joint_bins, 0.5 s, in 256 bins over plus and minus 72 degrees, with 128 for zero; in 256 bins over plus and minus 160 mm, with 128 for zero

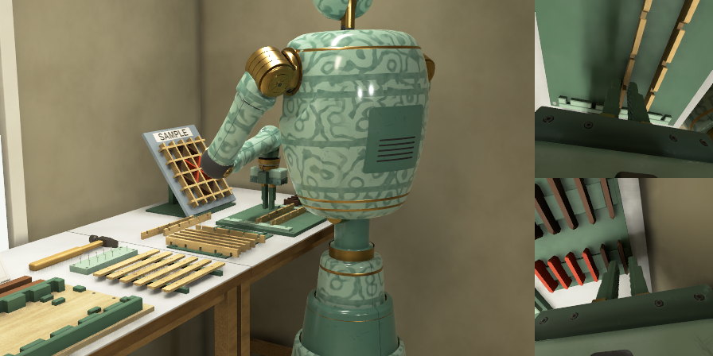R joints 31 25 -28 82 68 -118 32, 484 -292 46, 5 -8 -100, 47 -88 9, 16. L joints 36 16 -63 100 80 -125 47, 358 49 55, 0 0 -100, -88 -47 0, 12. Torso joints 413. Base. Camera -1448 1176 569, 83 -52 -20, -53 -85 0

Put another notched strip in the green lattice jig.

128 128 128 128 128 128 128 36 127 152 139 135 134 137 107 37 128 128 128 128
